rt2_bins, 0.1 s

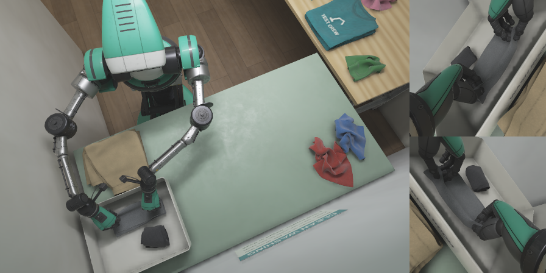R 725 -243 40, -3 -2 -100, 79 61 -3, 3, tips 17 41 123, 16 60 126, 3 57 125, -13 51 122, -28 53 109. L 684 -76 38, -4 0 -100, -98 21 4, 3, tips 20 -41 122, 23 -60 125, 4 -59 125, -13 -54 122, -28 -55 109. Base. Camera 761 189 1206, -29 2 -96, 15 99 -2

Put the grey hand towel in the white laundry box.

0 126 127 127 126 130 129 255 128 128 128 128 128 128 128 128 128 128 128 128 128 128 128 126 128 126 128 129 127 255 128 128 128 128 128 128 128 128 128 128 128 128 128 128 128 128 128 128
